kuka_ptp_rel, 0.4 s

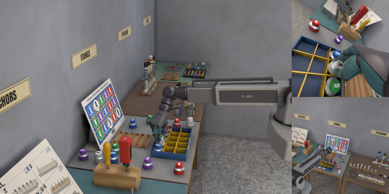R joints 11 82 110 37 -76 -85, 653 -1 872, 0 0 -100, 40 92 0, 25, tips 15 27 121, 24 67 123, 6 68 123, -8 29 64, -17 31 56. Torso joints 657. Base. Camera 428 1379 1639, 20 -91 -36, -98 -21 -1

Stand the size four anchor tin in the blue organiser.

PTP_REL {A1 0.06, A2 -1.76, A3 2.6, A4 0.29, A5 1.37, A6 -1.15}
GRIP(10.1)
